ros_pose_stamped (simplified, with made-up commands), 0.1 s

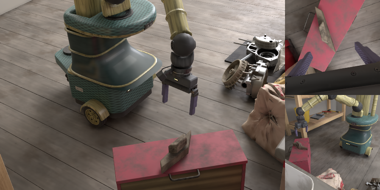R 609 -345 454, -1 -17 -99, -100 9 0, 109. Camera 1273 -1309 1330, -53 62 -58, 79 60 -8
pose: {position: {x: 0.6088, y: -0.3452, z: 0.4542}, orientation: {x: 0.671, y: -0.737, z: 0.059, w: 0.063}}
gripper: {position: 0.1095}

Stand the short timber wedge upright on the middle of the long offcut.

pose: {position: {x: 0.6072, y: -0.3454, z: 0.4545}, orientation: {x: 0.670, y: -0.737, z: 0.058, w: 0.064}}
gripper: {position: 0.1100}
